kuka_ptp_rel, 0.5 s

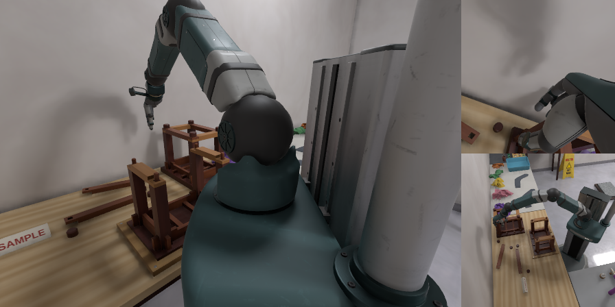R joints 56 47 69 27 7, 487 -588 1064, 7 3 -100, 49 -87 1, 26, tips 15 18 125, 15 76 125, 6 43 74. Torso joints 701. Base. Camera 78 344 1267, 6 -94 -33, -100 -6 0

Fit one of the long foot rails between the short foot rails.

PTP_REL {A1 -2.75, A2 3.92, A3 0.28, A4 -4.21, A5 2.56}
GRIP(26.6)
